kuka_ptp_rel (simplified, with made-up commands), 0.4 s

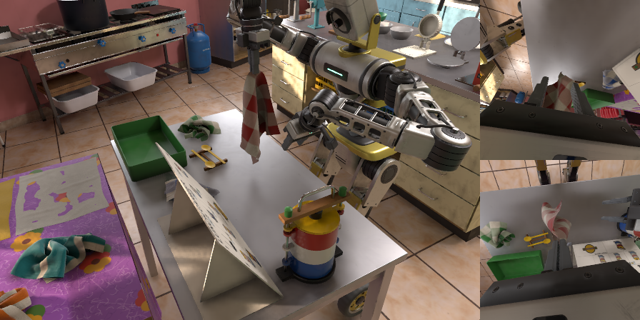R joints 121 26 -83 91 122 -105 66, 380 -67 372, -1 7 -100, -12 99 7, 2. L joints 84 63 -75 126 107 -68 -26, 354 119 193, 3 -56 -83, 100 4 0, 45. Torso joints 428. Base. Camera 904 879 757, -36 -75 -56, -89 46 -4

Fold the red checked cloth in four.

R: PTP_REL {A1 -0.19, A2 0.92, A3 -1.35, A4 -2.05, A5 4.06, A6 0.23, A7 12.21}
R: GRIP(0.9)
L: PTP_REL {A1 -2.85, A2 1.75, A3 0.39, A4 1.17, A5 0.39, A6 4.97, A7 -1.87}
L: GRIP(47.7)
